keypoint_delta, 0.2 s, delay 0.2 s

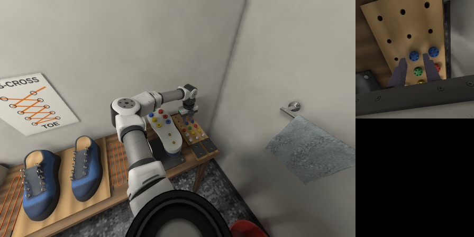R 62 605 569, 0 100 0, 91 0 42, 33. Base. Camera 639, 0 72 70, 100 0 0

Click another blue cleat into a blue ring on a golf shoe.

R499520499 B500500500
